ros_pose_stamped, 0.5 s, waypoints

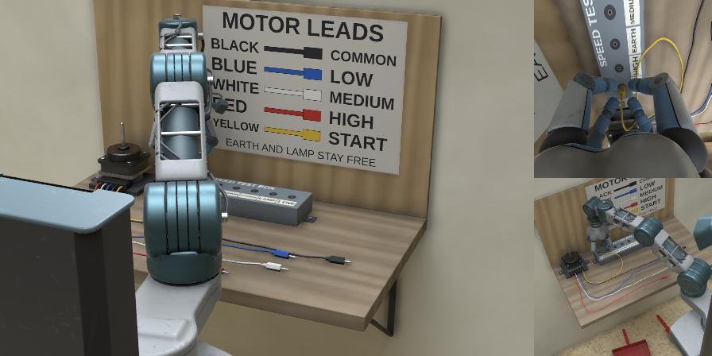R 670 267 79, 0 0 -100, -60 80 0, 31, tips 0 -25 157, 24 0 157, 0 24 157, -24 0 157. Camera -833 -554 719, 86 36 -37, 39 -92 0
pose: {position: {x: 0.6704, y: 0.2672, z: 0.0789}, orientation: {x: 0.318, y: -0.948, z: 0.001, w: 0.001}}
gripper: {position: 0.0307}
thumb: {thumb_x: 0.0000, thumb_y: -0.0254, thumb_z: 0.1569}
index: {index_x: 0.0243, index_y: 0.0000, index_z: 0.1571}
middle: {middle_x: 0.0000, middle_y: 0.0243, middle_z: 0.1570}
ring: {ring_x: -0.0240, ring_y: 0.0000, ring_z: 0.1566}

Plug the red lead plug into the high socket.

pose: {position: {x: 0.6144, y: 0.2254, z: 0.1318}, orientation: {x: 0.318, y: -0.948, z: 0.015, w: -0.002}}
gripper: {position: 0.0325}
thumb: {thumb_x: 0.0000, thumb_y: -0.0254, thumb_z: 0.1579}
index: {index_x: 0.0260, index_y: 0.0000, index_z: 0.1574}
middle: {middle_x: 0.0000, middle_y: 0.0258, middle_z: 0.1573}
ring: {ring_x: -0.0250, ring_y: 0.0000, ring_z: 0.1572}
